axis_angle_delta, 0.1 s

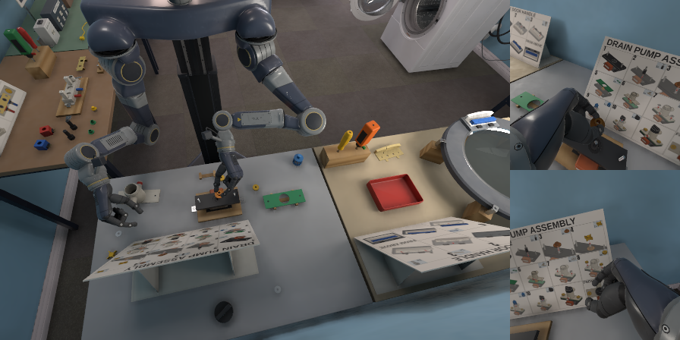R 487 -256 151, 27 68 -68, 93 -38 0, 14, tips 15 26 124, 15 67 125, 6 43 74, -10 40 66, -22 39 59. L 445 18 143, 47 -55 -69, -76 -65 0, 5, tips 15 -32 125, 15 -60 126, 7 -45 63, -10 -42 56, -22 -42 51. Base. Camera 790 44 863, -49 13 -86, 21 98 3

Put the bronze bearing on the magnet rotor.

right position: 0.0 0.0 0.0; gripper: 1.4; thumb: 0.0 0.0 0.0; index: 0.0 0.0 0.0; middle: 0.0 0.0 0.0; ring: 0.0 0.0 -0.1; little: 0.1 0.0 -0.1
left position: -1.4 -1.3 -1.4; rotation: 0.05 0.00 -1.00 1.2; gripper: 0.0; thumb: 0.1 -1.2 -0.4; index: 0.2 1.3 -0.5; middle: 0.0 0.1 0.1; ring: 0.0 0.0 0.0; little: 0.1 0.0 0.0
base: 0.0 0.0 0.0
